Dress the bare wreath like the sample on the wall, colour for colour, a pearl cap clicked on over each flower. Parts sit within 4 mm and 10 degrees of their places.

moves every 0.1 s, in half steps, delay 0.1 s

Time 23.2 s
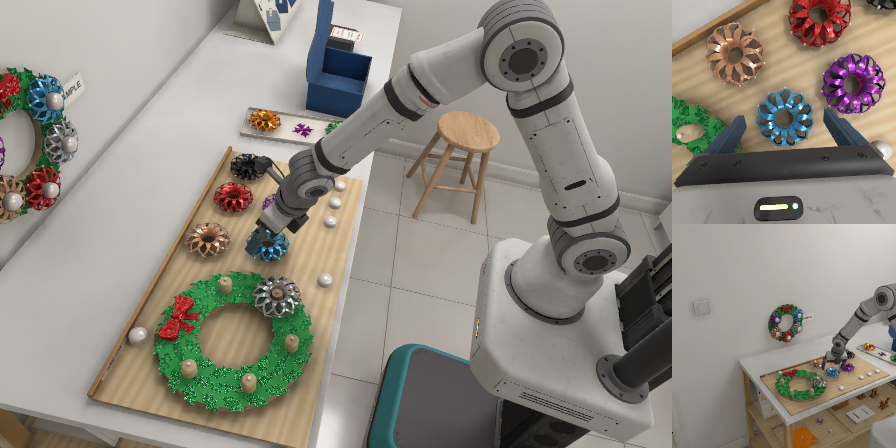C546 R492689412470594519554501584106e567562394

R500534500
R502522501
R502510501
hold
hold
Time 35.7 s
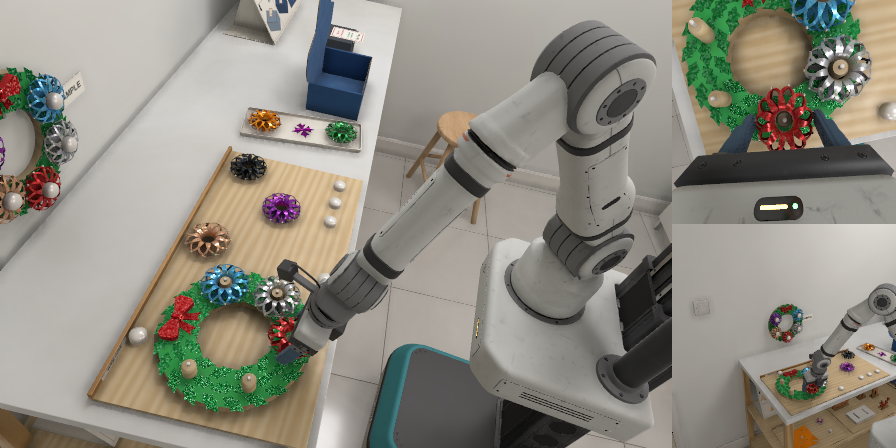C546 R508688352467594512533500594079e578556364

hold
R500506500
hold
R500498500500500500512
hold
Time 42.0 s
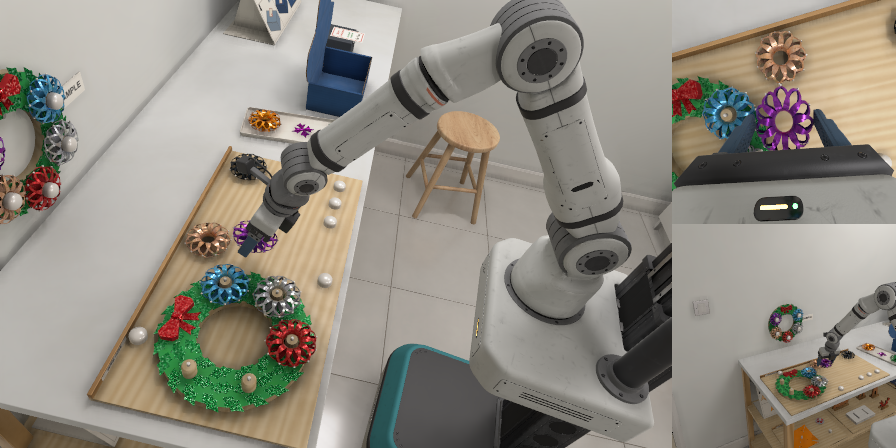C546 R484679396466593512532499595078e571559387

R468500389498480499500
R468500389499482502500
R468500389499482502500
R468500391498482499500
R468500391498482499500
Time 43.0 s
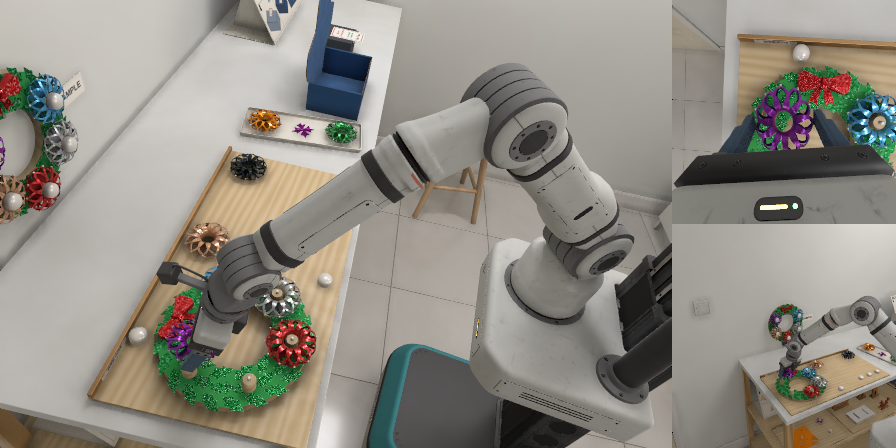C546 R468680340464593501501499600078e561571362

R494506478
hold
hold
hold
hold
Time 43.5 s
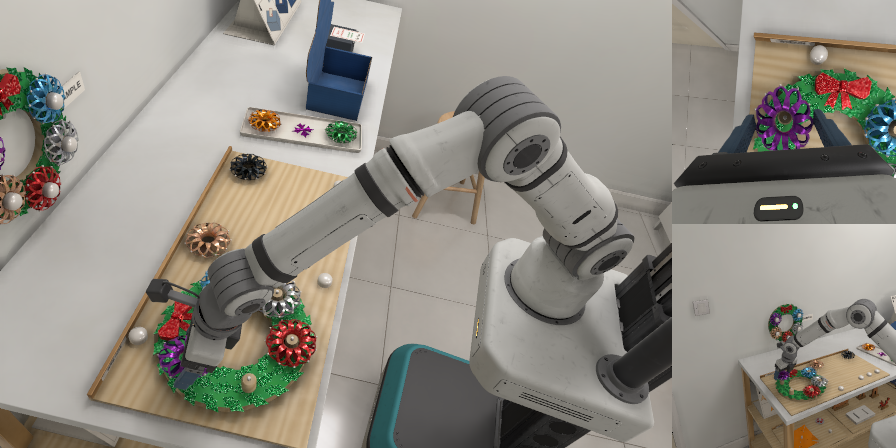C546 R467681337464593500500500600078e560573361

hold
R497508501
R497518501
R497526501
R500526500
R500522500
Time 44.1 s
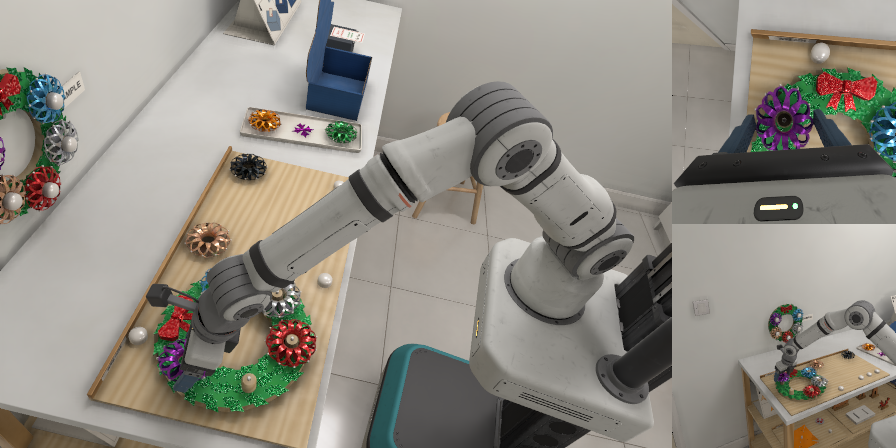C546 R466686337464593500500500600078e558575361

R500516500500500500511
hold
R500502500
hold
R500500500500500500512
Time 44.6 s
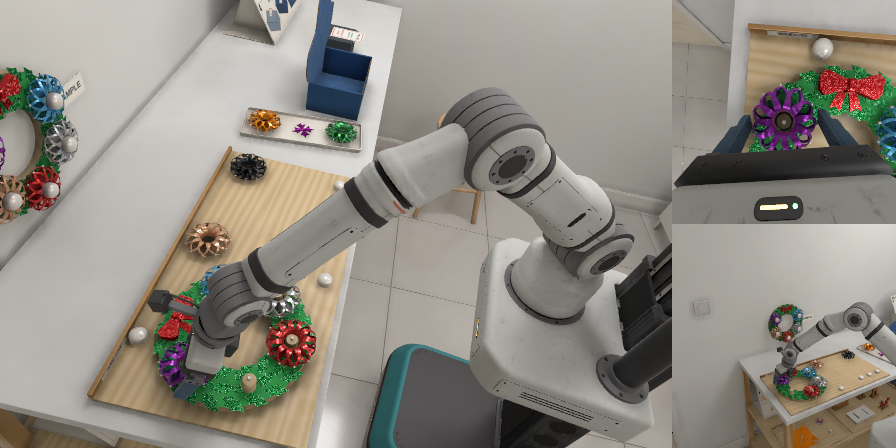C546 R466688337464593500500500600089e558576360

hold
hold
hold
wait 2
R501484498
R500466504
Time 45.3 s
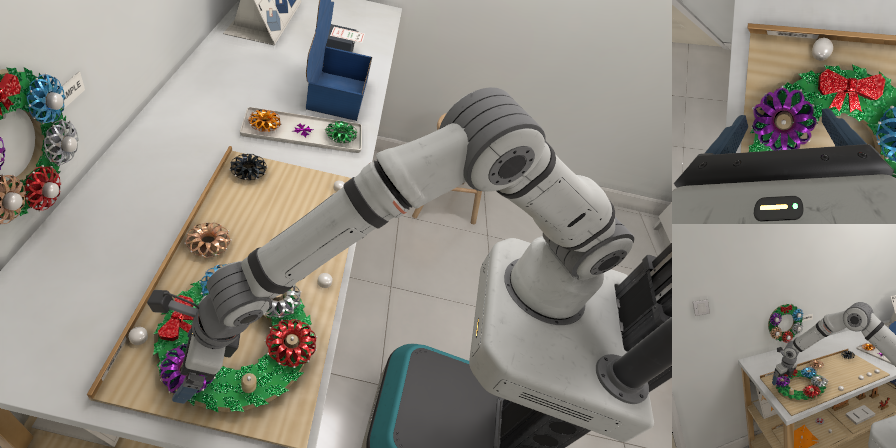C546 R466687337464593500500500600101e558576361

R500448528502506501500
R497446557500512500505
R493462583500516500500
R491484604500520500500
R491498610500524500500
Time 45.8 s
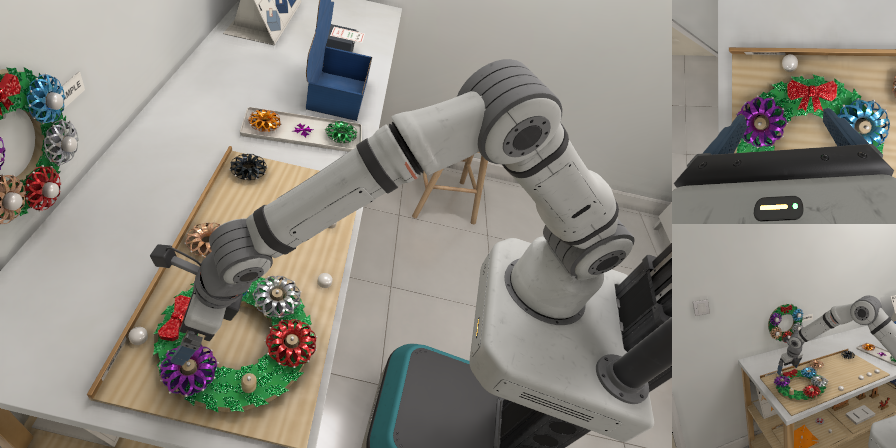C546 R465677354464593504511500599106e561569369

R493500611500524500500
R493500611500522500500
R493498611500522500500
R493500611502524501500
R491500610502524501500
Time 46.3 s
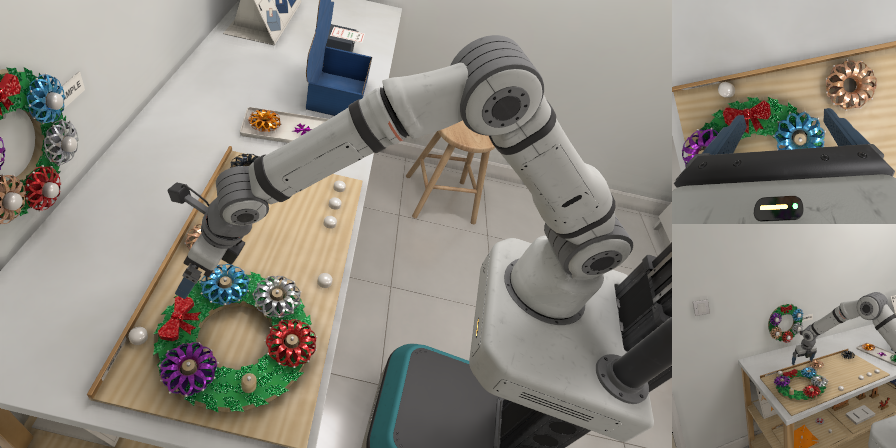C546 R463677384466593512532500595106e560569381

R491500610500522500500
R492504609500522500500
R494524592502520501500
R496542571502516501500
R497548540
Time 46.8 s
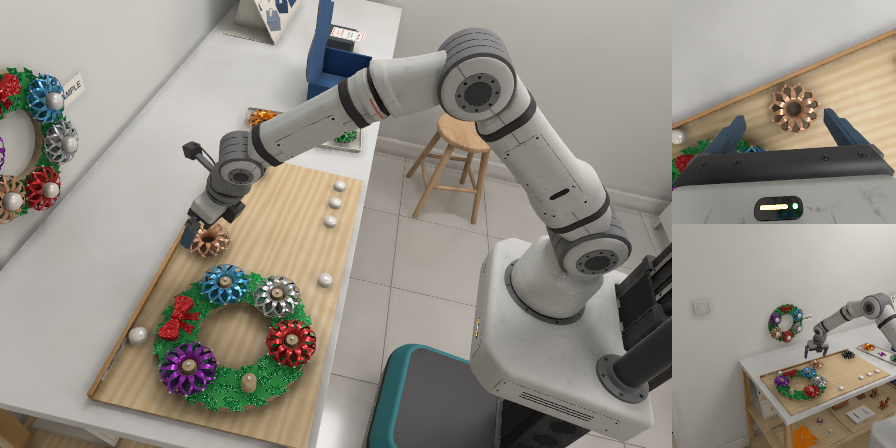C546 R461682410468593518550500587106e556574392

R499538514
R500520500
R501506498
R502500501500502500500
hold
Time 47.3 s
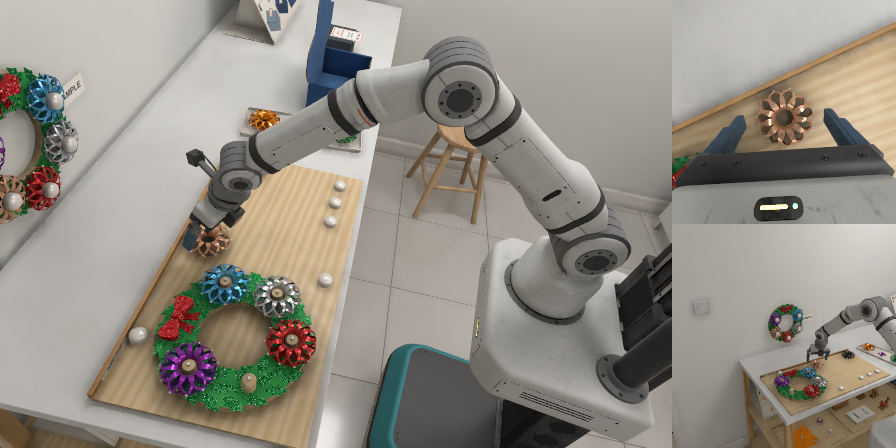C546 R461687412468593519551500586106e554577393

hold
R498510499
R498520499
R498532499
R500536500
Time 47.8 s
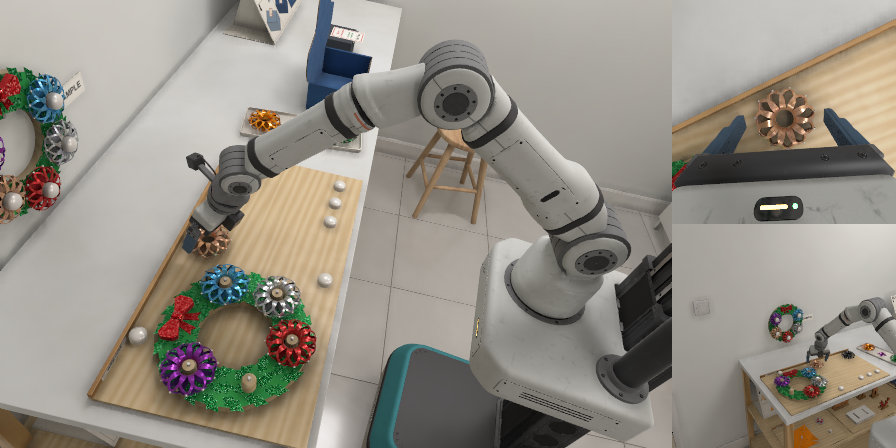C546 R461691412469593519551500586106e552579393

R500530500
R500520500
R500508500
hold
hold
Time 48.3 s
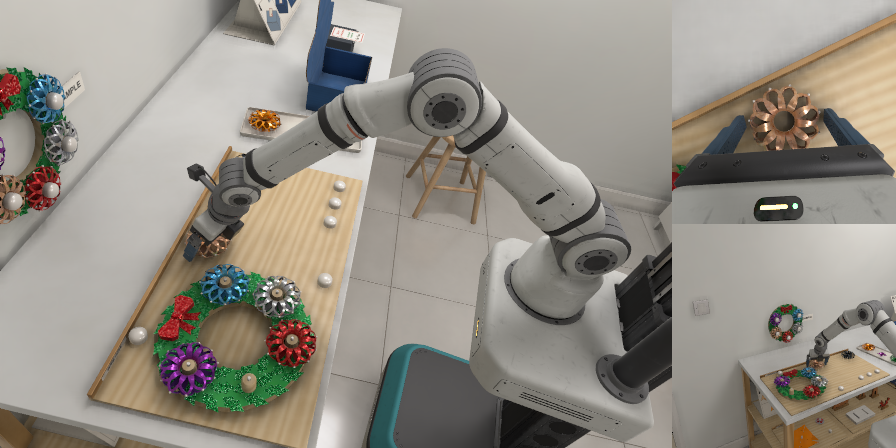C546 R461696412469593519551500586106e550582394

R500500500500498500472
hold
hold
hold
hold
hold
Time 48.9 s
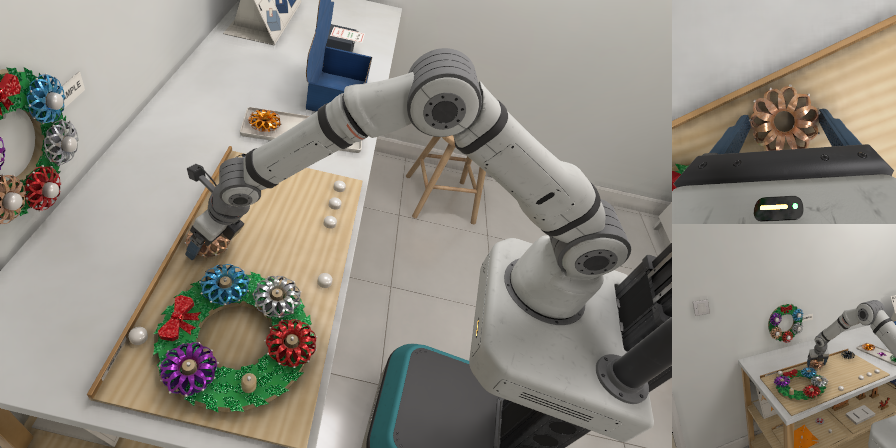C546 R460696412468593518550500586088e550582394

hold
hold
R500500500500500500497
hold
hold
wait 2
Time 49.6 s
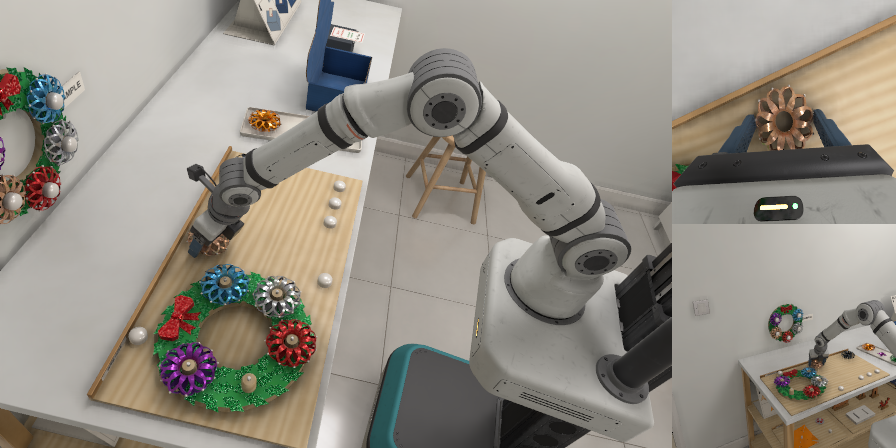C546 R460696412468593518550500586078e550582394

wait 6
R500482500
R501460496
R508434480500494500500
R519422458500488500500
R530436428500482500500
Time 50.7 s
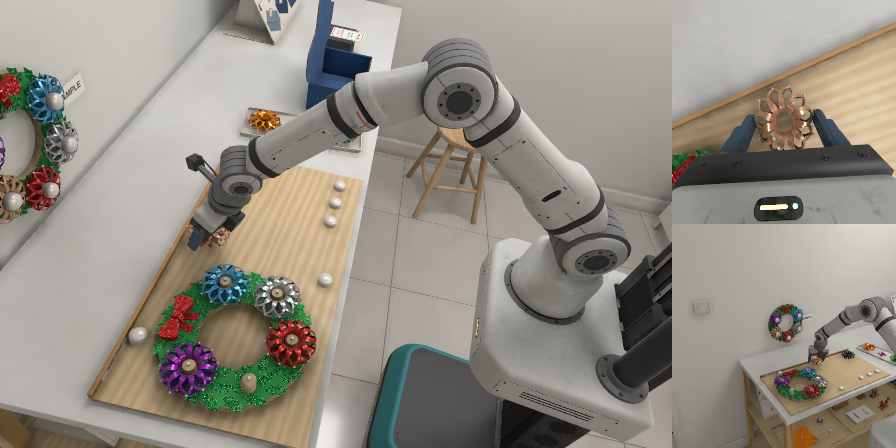C546 R462684407467593517547500588078e556574391

R537462405500478500500
R540486393500474500500
R542496392500474500500
R543500390501472498500
R543500390501472498500
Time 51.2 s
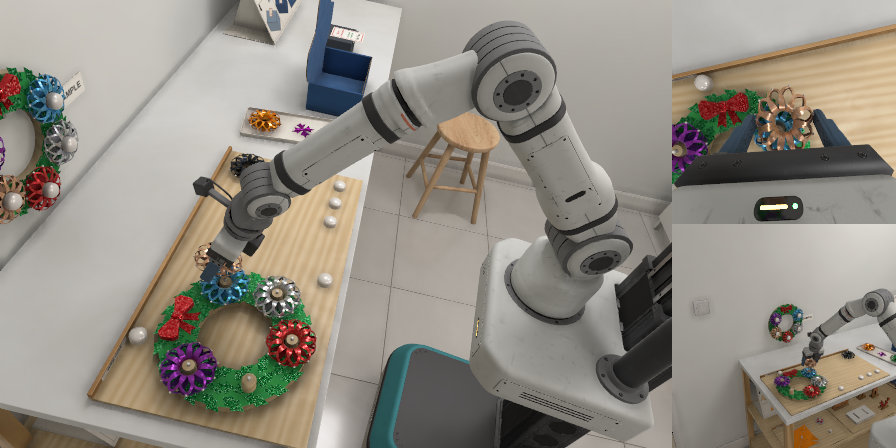C546 R473679380464593510525500597078e565564380

R543500390498472499500
R542500392498472499500
R543500390498470499500
R543500390500470500500
R544502393500472500500
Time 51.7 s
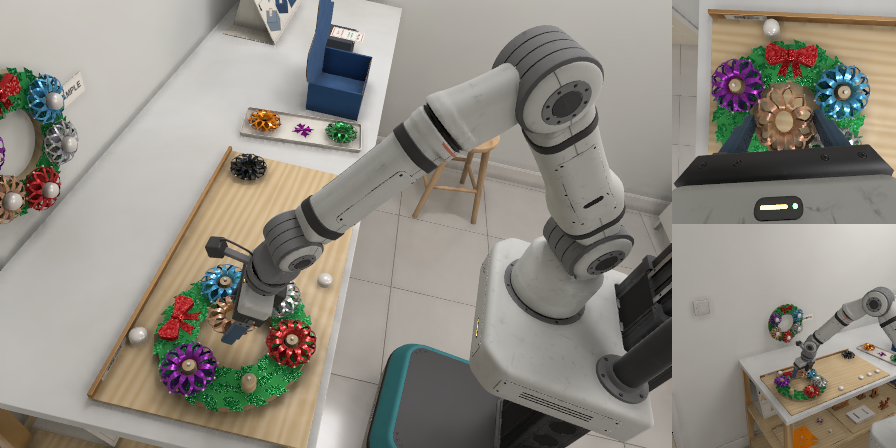C546 R485679350463593500498500600078e572560368

R541504400498472499500
R532508424498480499500
R518510453498488499500
R509508478
hold
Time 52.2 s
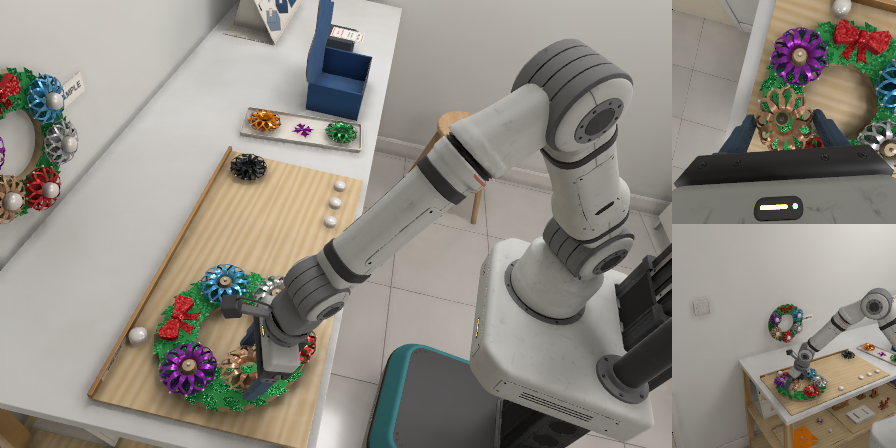C546 R492681333464593493482500598078e574560361

R500500500500500500500
hold
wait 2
R500508500
R501520498
R501528498
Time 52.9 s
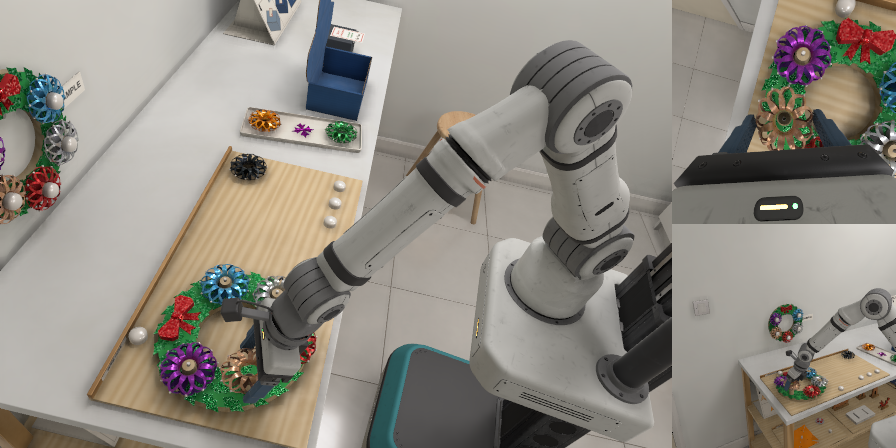C546 R492682333464593493482500598078e573561361

R501530498
R500524500
R500516500500500500511
hold
hold
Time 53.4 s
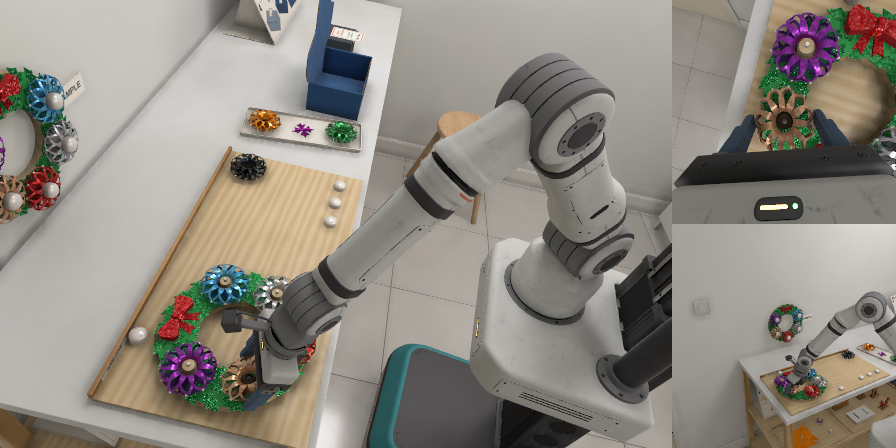C546 R492689333464593493482500598086e570564360

R500500500
R500500500500500500512
hold
hold
hold
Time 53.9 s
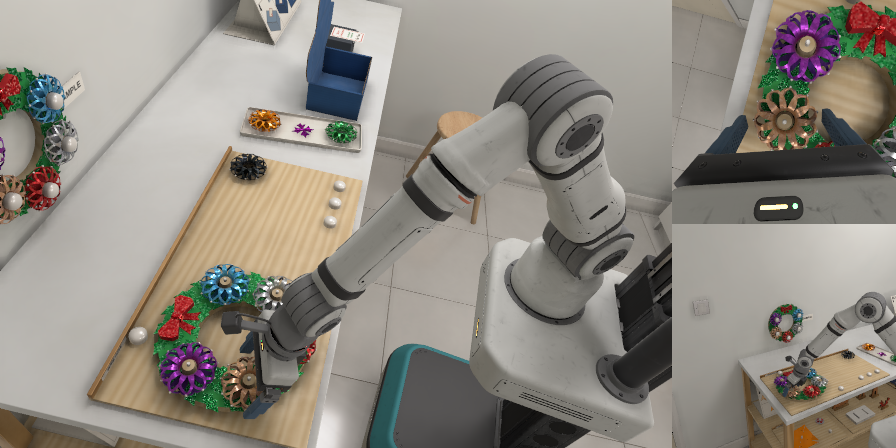C546 R492689333464593493482500598101e570564360

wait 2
R502482501
R502464505500502500500
R508450523500506500500
R516446547500512500460
R524462576501518498460
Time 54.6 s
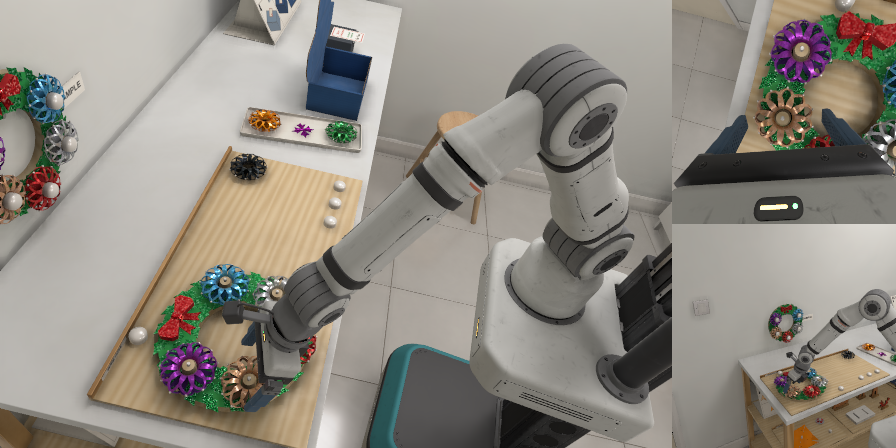C546 R493681336464593494485500599101e576558364

R531486596501524498460
R534500606501528498460
R536502606500528500460
R536500606500530500465
R533500607501530498500
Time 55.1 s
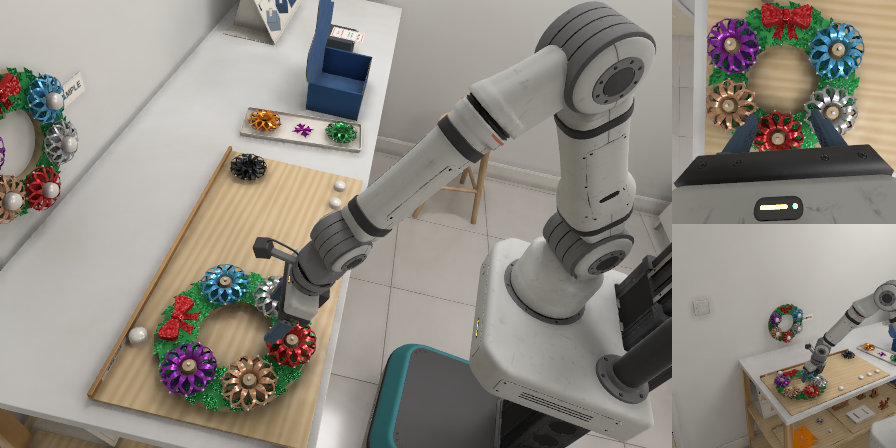C546 R501678362464593503509501600063e583551375

R533500607501532498500
R535500608501532498500
R536500606501534498500
R536498606501534498500
R536498606501534498500
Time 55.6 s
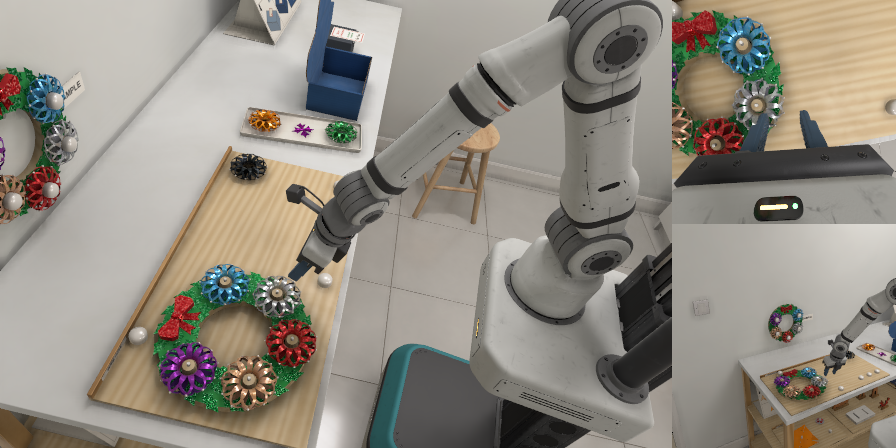C546 R511678391468594513538501592042e587548385

R535500608500534500500
R535500608500536500500
R535498608501536498500
R536500606501536498500
R534506604501536498500
